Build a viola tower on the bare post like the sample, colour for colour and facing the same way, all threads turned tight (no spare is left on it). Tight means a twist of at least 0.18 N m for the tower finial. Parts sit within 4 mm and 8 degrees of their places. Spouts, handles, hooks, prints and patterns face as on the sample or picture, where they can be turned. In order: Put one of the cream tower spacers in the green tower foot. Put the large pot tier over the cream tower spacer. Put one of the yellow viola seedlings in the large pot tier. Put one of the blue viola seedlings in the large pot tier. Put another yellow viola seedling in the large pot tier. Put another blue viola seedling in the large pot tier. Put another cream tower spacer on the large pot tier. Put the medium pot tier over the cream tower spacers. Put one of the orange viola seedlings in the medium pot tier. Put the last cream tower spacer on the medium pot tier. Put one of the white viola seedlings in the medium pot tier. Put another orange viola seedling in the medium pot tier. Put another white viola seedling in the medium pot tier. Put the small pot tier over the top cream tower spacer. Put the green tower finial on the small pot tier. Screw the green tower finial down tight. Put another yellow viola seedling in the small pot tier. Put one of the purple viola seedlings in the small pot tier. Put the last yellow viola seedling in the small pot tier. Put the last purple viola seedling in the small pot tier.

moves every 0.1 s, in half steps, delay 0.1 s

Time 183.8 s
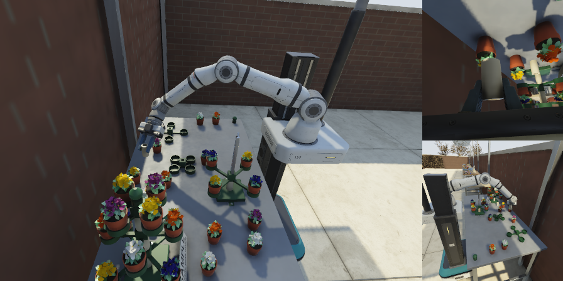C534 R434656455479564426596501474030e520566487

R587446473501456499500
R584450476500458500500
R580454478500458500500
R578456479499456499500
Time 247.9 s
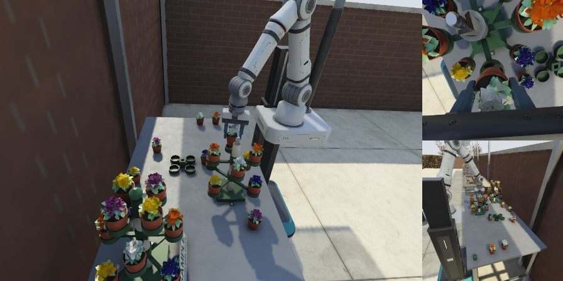C534 R531631455500600500400500509053e581502490

R500500500
R500502500
R500510500
R500518500
R501524499
R501526499
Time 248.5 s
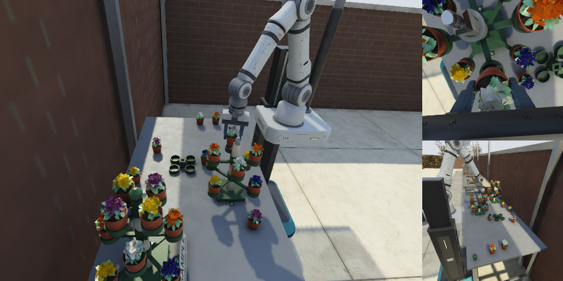C534 R531634455500600500400500509053e579503489

R500524500
R500520500
R500516500
R500512500500500500513
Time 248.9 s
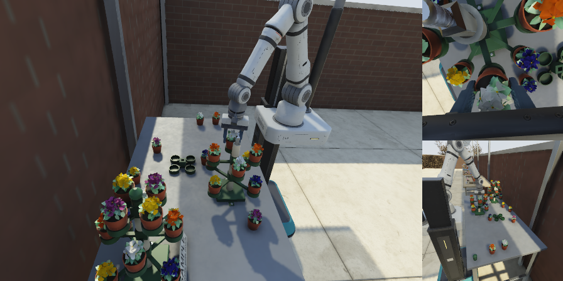C534 R531638455499600500400500509053e576505487

hold
hold
hold
hold
